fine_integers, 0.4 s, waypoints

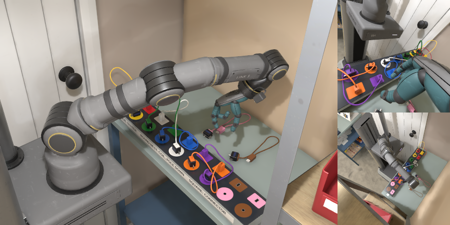R 448 -155 1007, -21 -22 -95, -49 87 -9, 21, tips 13 16 104, 13 62 106, 5 37 62. Base. Camera -251 -778 1838, 48 59 -65, 78 -62 1
44841,-15472,100735,7072,-27872,2332,2056,1286,1632,10450,1296,6241,10558,522,3656,6247,0,0,0

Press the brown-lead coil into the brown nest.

47427,-17500,100079,374,-28900,578,2020,1302,1602,10450,1294,6249,10554,520,3684,6182,-4,-16,-1
